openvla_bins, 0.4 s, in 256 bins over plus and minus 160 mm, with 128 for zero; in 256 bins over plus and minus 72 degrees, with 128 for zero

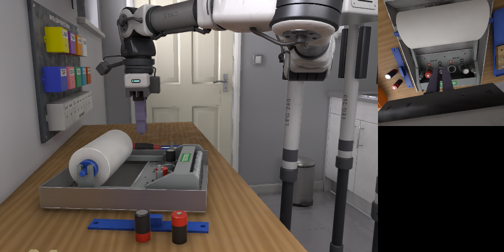R -108 2 707, 1 98 20, -3 -20 98, 8. Base. Camera 278, -1 -98 -19

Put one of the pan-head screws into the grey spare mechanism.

125 174 92 127 136 129 0 128 128 128
